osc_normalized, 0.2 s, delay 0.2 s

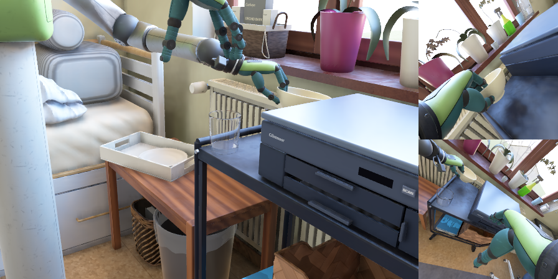R 361 -380 1037, 0 0 -100, 99 12 0, 96, tips 15 -12 123, 21 106 124, 4 106 125, -13 107 122, -28 104 102. L 676 -85 868, 46 -19 -87, -81 31 -50, 0, tips 17 -40 123, 21 -53 125, 2 -51 125, -12 -56 120, -27 -66 109. Camera 165 -1038 1130, 29 89 -34, 95 -31 1

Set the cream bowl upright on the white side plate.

[0.000, 0.000, 0.000, 0.000, 0.000, 0.000, -1.00, 0.000, 0.000, 0.000, 0.000, 0.000, 0.000, 0.000, 0.000, 0.000, 0.000, 0.000, 0.000, 0.000, 0.000, 0.000, -0.077, 0.160, 0.041, 0.009, -0.004, 0.015, 1.00, -0.009, -0.004, -0.005, 0.000, 0.000, 0.000, 0.000, 0.000, 0.000, 0.000, 0.000, 0.000, 0.002, 0.008, 0.000]
